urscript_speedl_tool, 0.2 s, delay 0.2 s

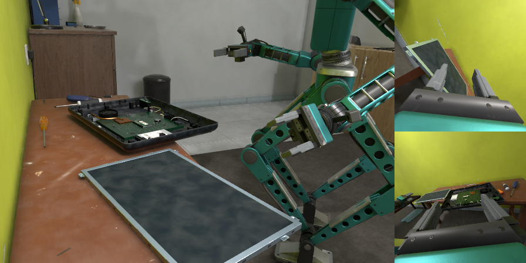R 124 121 1350, -68 7 -73, -73 7 68, 94. L 187 224 625, -79 5 -61, -41 -78 47, 60. Camera 354, 1 33 94, 100 -4 0

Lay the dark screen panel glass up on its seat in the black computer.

speedl(in_tool([0.000, 0.000, 0.000, 0.00, 0.00, 0.00]), a=5) # right
rq_move(0) # right
speedl(in_tool([-0.014, -0.113, 0.024, 0.01, 0.03, -0.70]), a=5) # left
rq_move(119) # left
